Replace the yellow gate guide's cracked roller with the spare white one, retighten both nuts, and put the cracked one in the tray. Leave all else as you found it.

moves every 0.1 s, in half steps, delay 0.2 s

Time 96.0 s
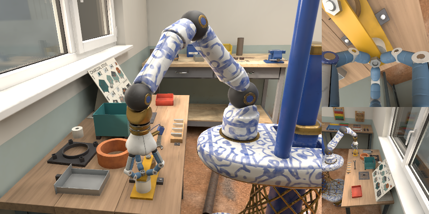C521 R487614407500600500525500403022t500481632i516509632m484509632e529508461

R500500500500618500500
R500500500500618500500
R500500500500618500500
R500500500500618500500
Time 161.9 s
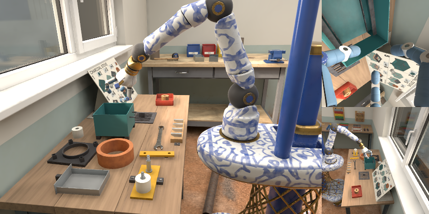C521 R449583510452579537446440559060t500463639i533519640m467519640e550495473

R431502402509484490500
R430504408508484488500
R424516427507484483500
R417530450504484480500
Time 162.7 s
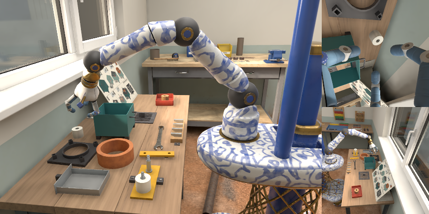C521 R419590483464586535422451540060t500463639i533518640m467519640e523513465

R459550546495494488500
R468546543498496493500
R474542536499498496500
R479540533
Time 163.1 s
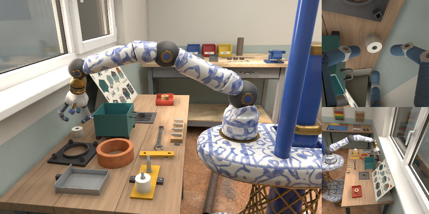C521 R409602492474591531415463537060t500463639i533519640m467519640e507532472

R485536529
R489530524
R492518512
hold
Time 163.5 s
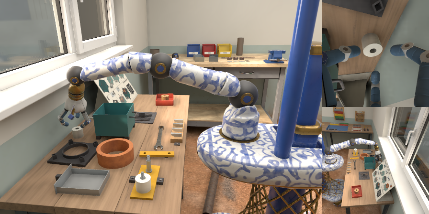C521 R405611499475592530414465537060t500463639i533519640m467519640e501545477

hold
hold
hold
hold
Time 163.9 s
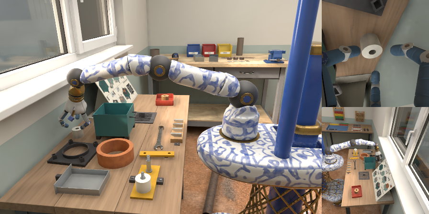C521 R404612499475592530414464536060t500463639i533519640m467519640e501546477

R501512511
R500524521
R497530522
R497530516
R500530506
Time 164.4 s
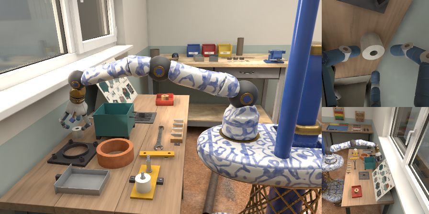C521 R404615502475592530414464537060t500463639i533519640m467519640e501547478

R499528502
R500524500
R500522500
R500514500
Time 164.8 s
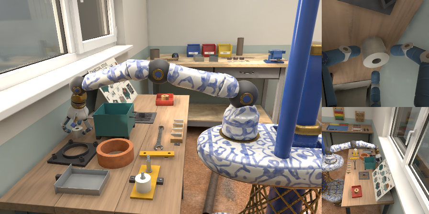C521 R404622504475592530414464537060t500463639i533519640m467519640e500550479

hold
hold
hold
hold
R500502500t500501499i497499497m502498497
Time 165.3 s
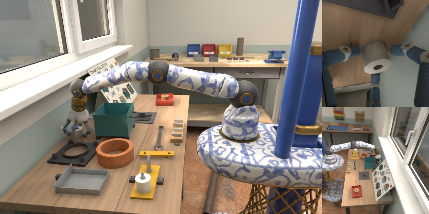C521 R404624504475592530414464536060t500463639i533519640m467519640e500551479

R499506502500498500500t500504495i496498494m504497494
R497508503t500504495i496498494
R497506503t500503496i496498495m504498495
Ri496498498m504498498
Rt500501499i496498499m504498499
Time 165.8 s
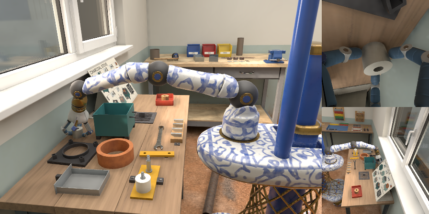C521 R404625504474592530414464536050t500467634i528516634m471516634e499552480

Rt500502499i500501500m500501500
Rt500501501i500500499m500500499
Rt500502502i497498498m503498498
R499498502t500503501i493496497m507496497
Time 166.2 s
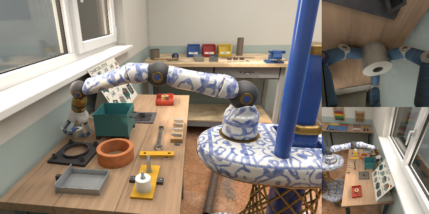C521 R404625504474592530414464536049t500467634i528516633m472516633e499552480

R500486500t500504500i492495497m508496497
R501474498t500505498i491495497m508496497
R505458489t500506496i492496497
R508448480
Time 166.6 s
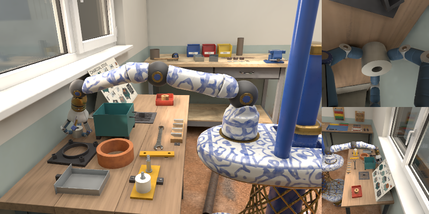C521 R404623504475592530414464536045t500468636i526514632m474514632e500551480

R510446474
R510448474
R509458478
R505470483
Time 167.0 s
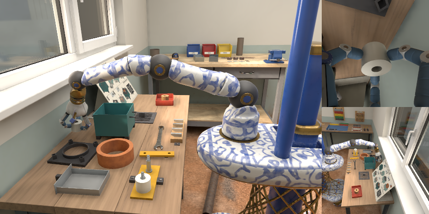C521 R405613500474592530414464536045t500469634i526515632m474514632e501545478

R503484490
hold
hold
hold
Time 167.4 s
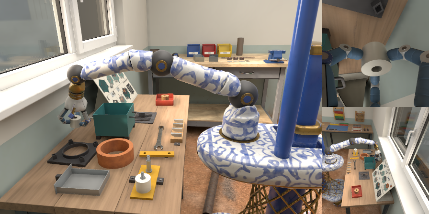C521 R406608497474592530414464536045t500469634i526515632m474514632e503541476

R506490481
R512480460
R522468436
R531464419499498502500m507498498
R548464410502496507500
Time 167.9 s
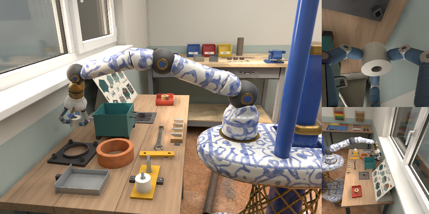C521 R407606493474592530414464536045t500469634i526515632m474514632e504538474

R563470408503496511500
R577476411502496513500
R586484415502494515500e585416461
R592490423502494513500e585428467
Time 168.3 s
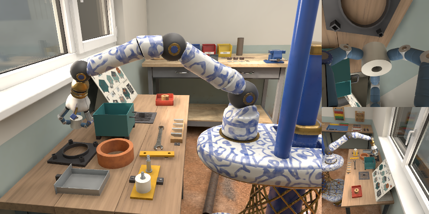C521 R417599475469590531415459533045t500469634i526515632m474514632e514523464

R597492427502494509500
R598494431501496502500
R601496436499496498500
R603500443497498491500
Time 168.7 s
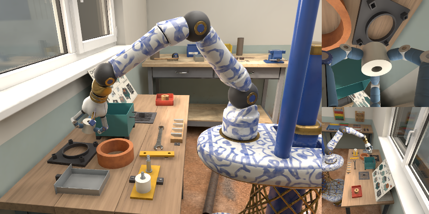C521 R435596458458585531419450529045t500469634i526515632m474514632e533507456

R606500446496498484500
R607502451494498477500
R608502455493498475500t500506497m508499498
R607504457494498473500
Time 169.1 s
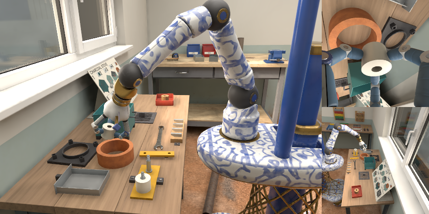C521 R457596445461588528416453527045t500469634i526515632m474514632e546499454

R603506458494498473500
R586514463494500477500
R564524474495500482500
R538534484
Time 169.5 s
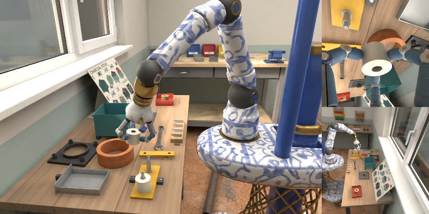C521 R480597435475594523409469528045t500469634i526515633m475515633e555495457

R517538493498500493500
R505524497
hold
hold
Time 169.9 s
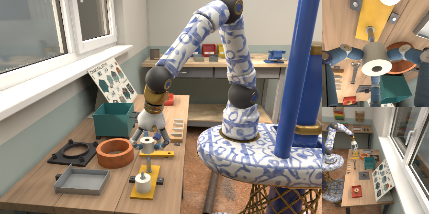C521 R490603431483596521407477528045t500469633i526515633m475515633e555496456

hold
R500512500
R500526500502500499500
R500528500
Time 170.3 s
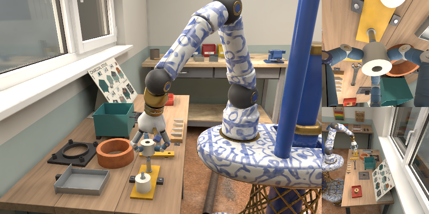C521 R490604431484596520407478528045t500469633i526515633m475516633e554496456

R500524500
R502524501
R500524500
R500528500
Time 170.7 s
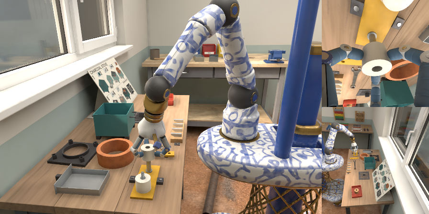C521 R490611432484596522406478528045t500469633i526515633m475516633e551498453

R500534500
R500536500
R500536500
R502526501
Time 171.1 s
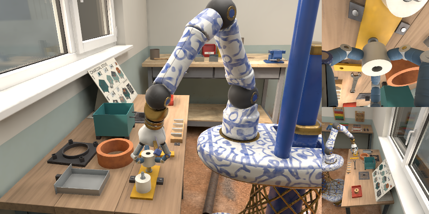C521 R490616431484596522406478528045t500469633i526515633m475516633e548499451

R502516501t500505497i492497497m507497497
R500508500
hold
hold
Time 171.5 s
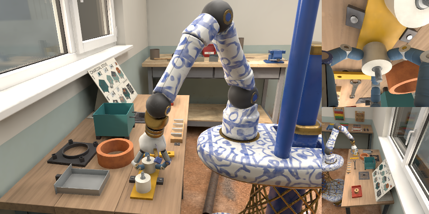C521 R490622431484596522406478528045t500470633i526515633m475516633e546502448

Rt500503499i494497498m506497498
Rt500501500i498499500m502499500
Rt500499500i501500500m500501500
R500498500i501501500m499501500
R500482500t500498500i502501501m499501500
R500462500t500497500i502501502m498501501
